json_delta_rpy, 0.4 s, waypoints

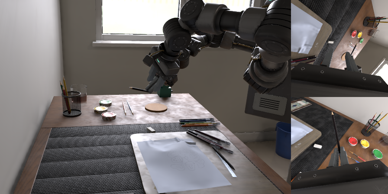R 500 324 137, 29 76 -58, 94 -10 33, 7. L 368 501 223, 49 -23 -84, 78 -31 54, 38. Camera -127 1285 469, 53 -79 -31, -82 -57 4

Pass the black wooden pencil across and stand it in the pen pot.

{"right": {"position": {"x": 0.0, "y": 0.4, "z": -0.2}, "grip": 0.00}, "left": {"position": {"x": 82.4, "y": -43.1, "z": -10.1}, "rotation": {"roll": -5.6, "pitch": -11.1, "yaw": 0.8}}}
